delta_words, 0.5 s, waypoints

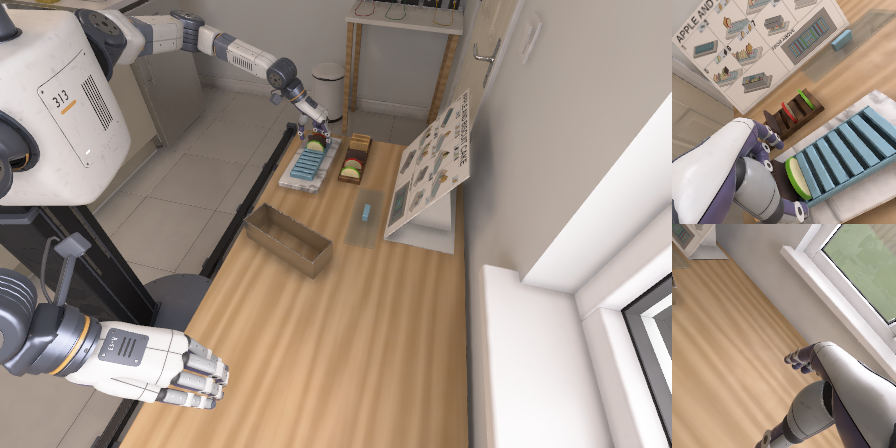R -199 483 160, 0 100 0, 100 0 4, 96, tips 15 -12 123, 21 106 124, 4 106 125, -13 107 122, -28 104 102. L -48 654 969, 1 100 0, -96 0 27, 50, tips 15 -2 124, 15 -91 126, 6 -44 68, -10 -41 61, -22 -40 54. Base. Camera 732, 2 74 67, 100 -3 0

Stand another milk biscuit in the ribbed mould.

R right 0 L right 57 up 38 away 24 tipaway 0 open 1t500500500i500500500m500500506r500500503l500500503
